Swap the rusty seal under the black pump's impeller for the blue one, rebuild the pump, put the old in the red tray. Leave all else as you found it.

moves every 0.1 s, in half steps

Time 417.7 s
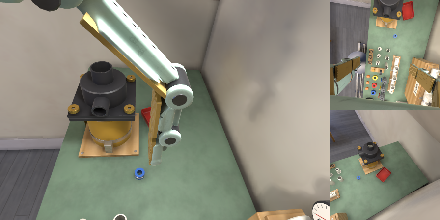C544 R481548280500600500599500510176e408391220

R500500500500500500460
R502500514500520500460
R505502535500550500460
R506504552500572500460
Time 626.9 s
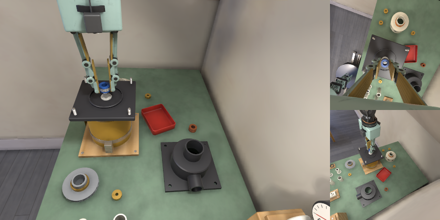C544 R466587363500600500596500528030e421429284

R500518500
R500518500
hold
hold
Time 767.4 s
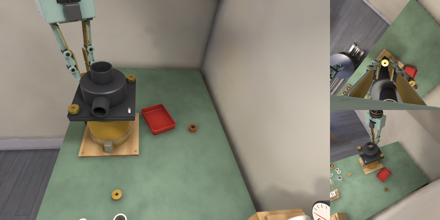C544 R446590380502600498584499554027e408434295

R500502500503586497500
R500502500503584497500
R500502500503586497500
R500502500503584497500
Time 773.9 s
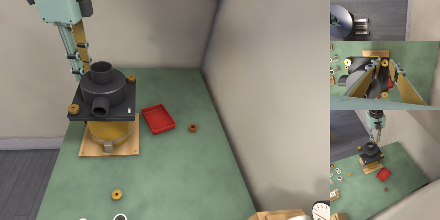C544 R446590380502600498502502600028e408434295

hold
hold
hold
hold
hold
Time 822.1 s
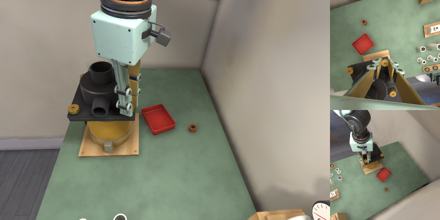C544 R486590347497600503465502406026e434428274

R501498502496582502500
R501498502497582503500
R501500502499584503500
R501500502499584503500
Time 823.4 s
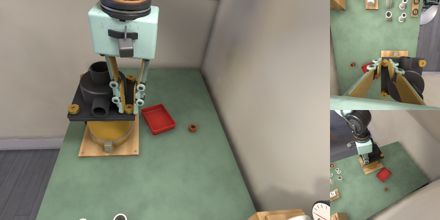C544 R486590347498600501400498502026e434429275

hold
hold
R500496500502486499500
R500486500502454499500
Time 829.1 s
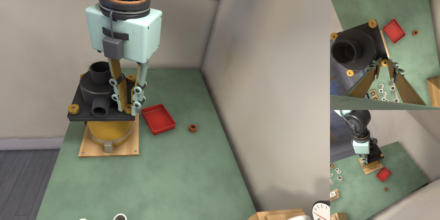C544 R486590347498600502592502460027e433428275

R501498502500584504500
R501498502500584504500
R501498502501582502500
R501498502499582503500
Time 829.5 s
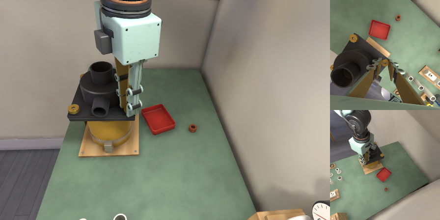C544 R486590347498600502559503419027e434429275

R501498502499584503500
R501498502499584503500
R501498502498584501500
R501498502498582501500
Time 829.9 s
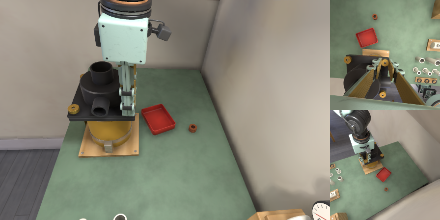C544 R486590347497600502495502400027e434428275

R501498502496584502500
R501498502497584503500
R501498502497584503500
R500500500498582501500
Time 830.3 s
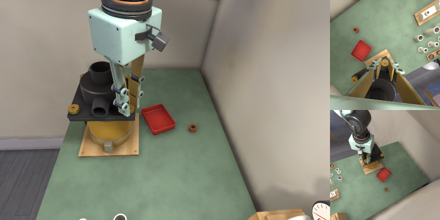C544 R486590347497600502439500421027e434429275

R500500500498582501500
R500498500496584502500
R500498500497584503500
R501500502497584503500
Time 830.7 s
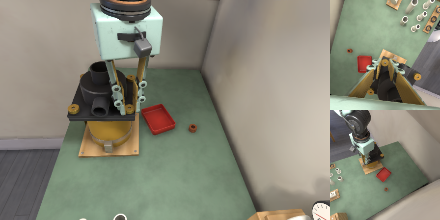C544 R486590347498600502405498469026e434429275

R500500500499566503500
R500500500500536500500
hold
hold
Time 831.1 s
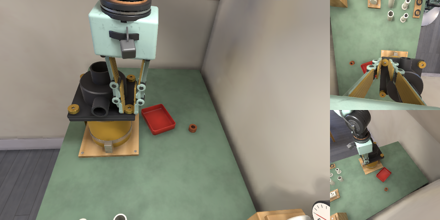C544 R486590347498600502400498497026e434428275

hold
R500500500500502500510
R500500500500502500509
hold
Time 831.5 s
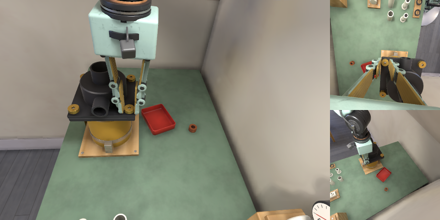C544 R486590347498600502400498498036e434428275

hold
hold
hold
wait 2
R500474500
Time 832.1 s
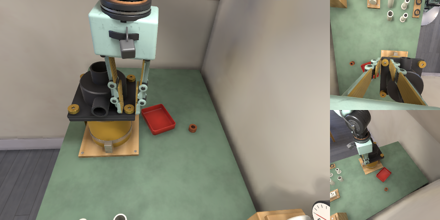C544 R486590347498600502400498498035e434428275

R502448499
R508430503500496500500
R520434511498490501511
R546452525498486501500
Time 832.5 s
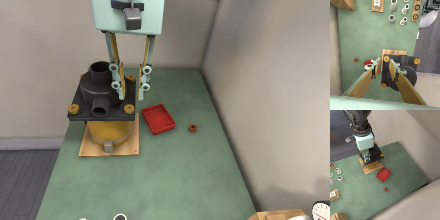C544 R489577348498600502400498494035e431424271

R571478536500484500500
R595512545500480500500
R606532551499478498500
R610548554499478498500
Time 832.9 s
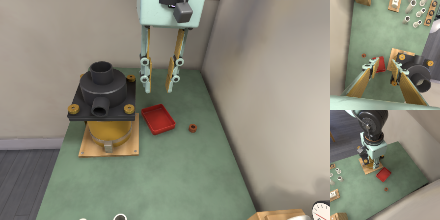C544 R508578358497600500402497480046e442435277

R608558554501478497500
R604568550503478497500
R597578549504478494500
R588590544504478494500
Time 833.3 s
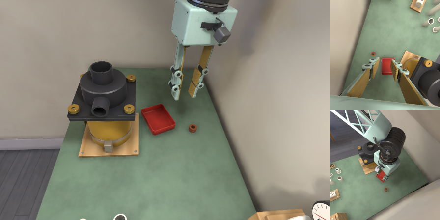C544 R526590366497600499406497466046e456458286

R580600541504478494500
R570610534504478494500
R556618527504476494500
R540620519504478494500
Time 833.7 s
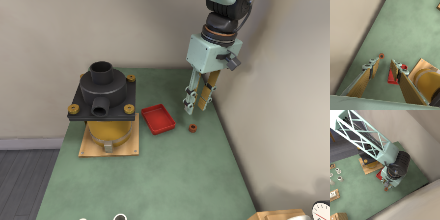C544 R541614374498600499414498449046e467484294

R526616514502480495500
R515596509502484495500
R508570503503488497500
R502538499
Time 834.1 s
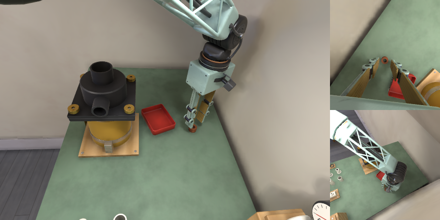C544 R544631375499600499419498441046e471499297

R500516500503498497500
hold
hold
hold
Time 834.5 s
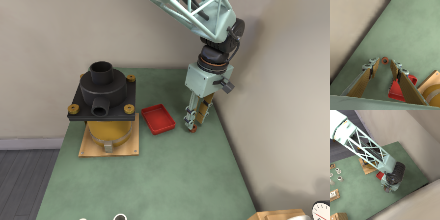C544 R544632375500600500420500441046e470498297

hold
hold
R501518502
R501536502
R501546502
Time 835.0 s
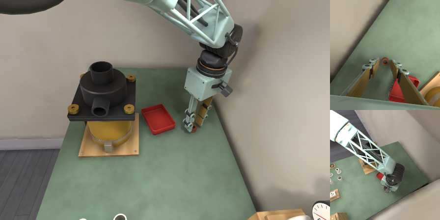C544 R544637375500600500420500441046e471500298

R500534500
R500518500
hold
hold
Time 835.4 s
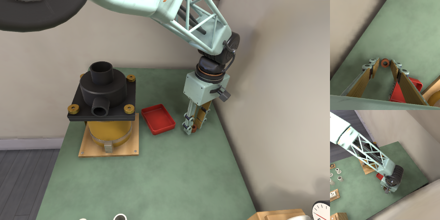C544 R544640375500600500420500441046e472504298

hold
R500500500500500500460
R500500500500500500460
R500500500500500500460
R500500500500500500460
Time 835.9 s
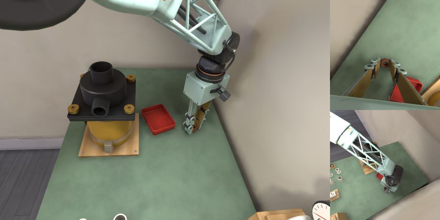C544 R544640375500600500420500441031e471503298

R500500500500500500469
hold
hold
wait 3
R500486500500486500500
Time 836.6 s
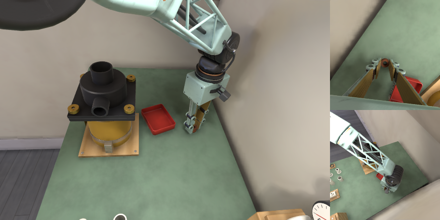C544 R544640375500600500420500441030e471503298

R500474500500470500500
R498470501500448500500
R496480500500432500500
R494486501498422501500
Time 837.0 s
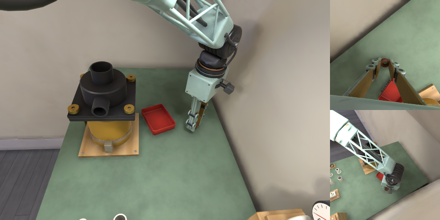C544 R544636375501600500444500417030e471499298

R493482503498422501500
R493482503498422501500
R490484502499422503500
R487486501501420502500
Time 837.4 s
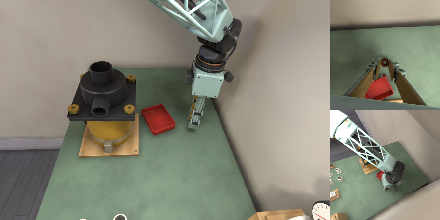C544 R542632376500600500498500400030e470497298

R486488502500420500500
R486488502500422500500
R486488504500422500500
R486492504498420501500
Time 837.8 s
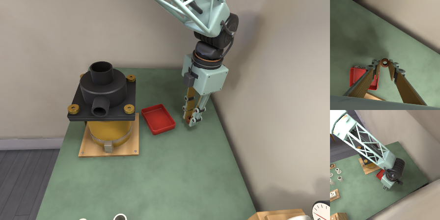C544 R539630376500600500552500415030e468493298

R485490505498420501500
R484492503500422500500
R484492503501422502500
R482494504501420502500
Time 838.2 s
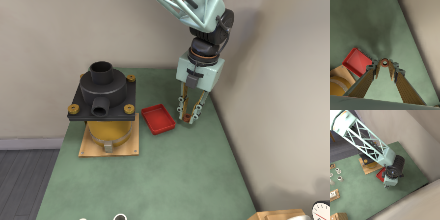C544 R536628377500600500590500456030e466490298

R482494504500420500500
R482494504500420500500
R482494504500422500500
R483496506498422501500
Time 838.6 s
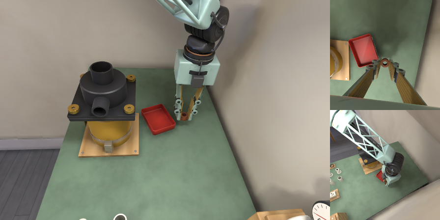C544 R533627378500600500600500506030e464488299

R482494504498420501500
R482496504500420500500
R482496504501422502500
R482496504501422502500
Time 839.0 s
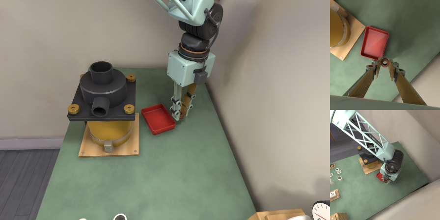C544 R529626379500600500577500564030e462485300

R485496505500420500500
R485494505500420500500
R482494504500420500500
R480496505500422500500
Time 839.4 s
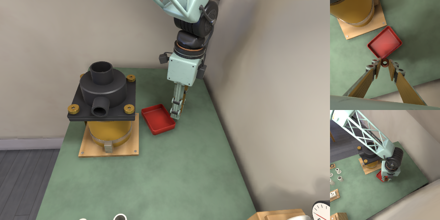C544 R525625380500600500529500596030e460483300

R480496505500424500500
R478496505498432501500
R472496506499446503500
R454498510500470500500
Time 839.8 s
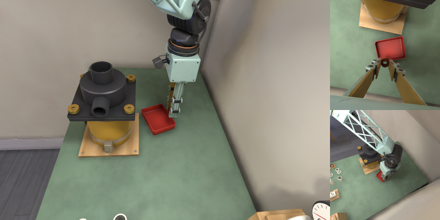C544 R521624381500600500481500598030e457481301

R438500513
R440510514
R457522511
R480522505
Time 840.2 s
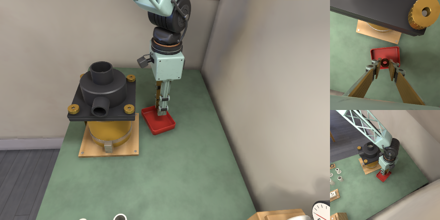C544 R510626384501600500477500597030e451477304

R494510501
R500500500
R500502500501500502500
hold
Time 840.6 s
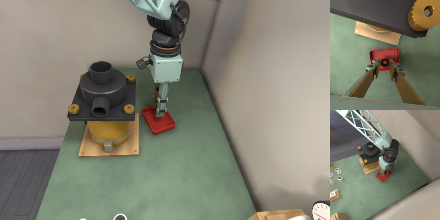C544 R509628384500600500477500597030e451478304

R500500500500498500500
hold
hold
R499520498500490500500
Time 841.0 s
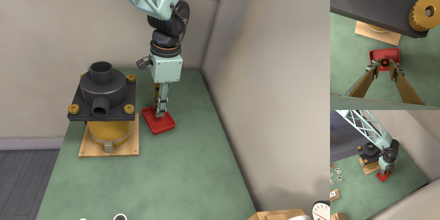C544 R509628384500600500476500597030e451478304

R500540496500482500500
R501552497
R499542498
R500532500
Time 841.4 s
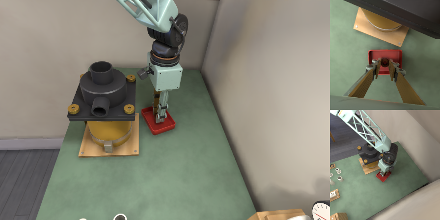C544 R509636383500600500468500595030e452483306

R500526500
R500512500
R500504500
hold
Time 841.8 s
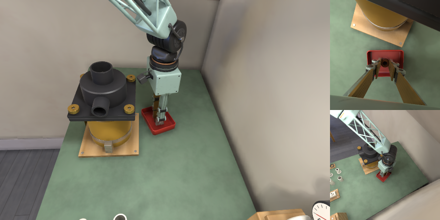C544 R509639383500600500468500595030e453485306

hold
R500504500500498500510
hold
hold
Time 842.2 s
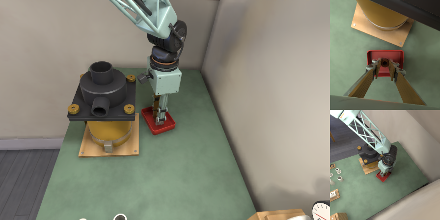C544 R509639383500600500467500595031e453485306

hold
hold
hold
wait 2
R500476500
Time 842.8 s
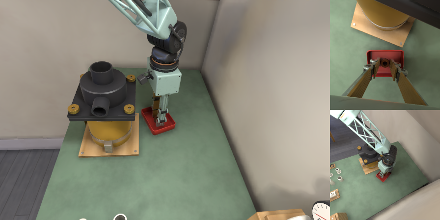C544 R509640383500600500467500595040e453485306

R500452500
R499428498
R499424498500500500540
R497408497500500500540
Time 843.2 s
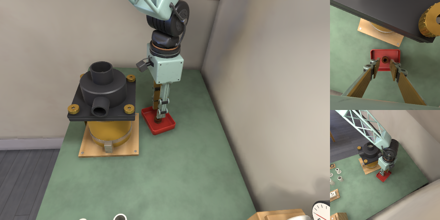C544 R509625383500600500467500595041e451477303

R495390494498500501540
R493382490498500501540
R492382486498500501540
R489382485499500503540
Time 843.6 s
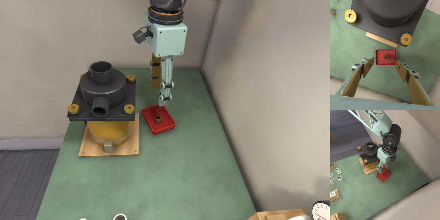C544 R507604381501600501467500595089e446462297

R489382485499500503540
R489388485496500502540
R490398487496500502540
R493418490498500501540
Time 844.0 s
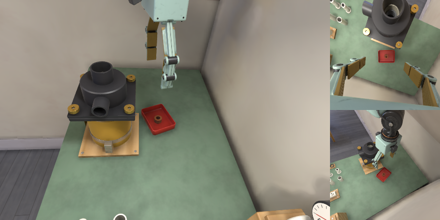C544 R505579378501600501467499595153e441448290

R497444493498500501530
R497470497
hold
R500500500
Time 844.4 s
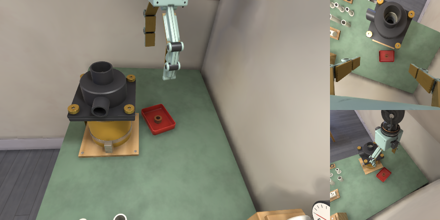C544 R504573377501600500467500595176e439445288

hold
hold
hold
hold
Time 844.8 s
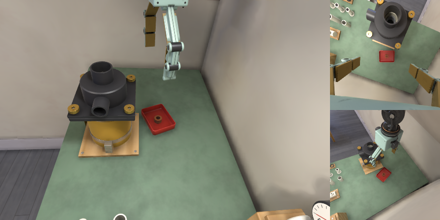C544 R504573377500600500467500595176e439445288

hold
hold
hold
